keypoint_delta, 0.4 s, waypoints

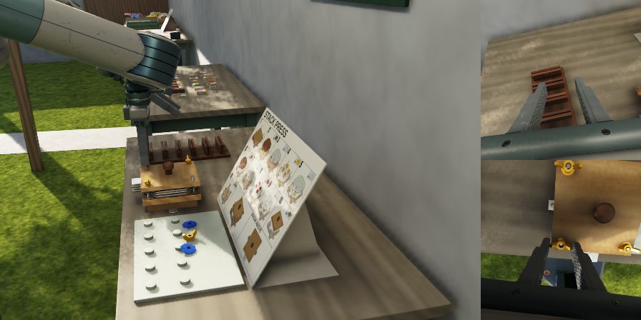R -291 486 1242, 0 100 0, 15 0 -99, 39. L -227 412 1488, 76 64 9, 12 1 -99, 50. Base. Camera 596, -1 37 93, 100 2 0

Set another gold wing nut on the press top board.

R500507499507500496495500507 L500499500500501499500502499 B500500500
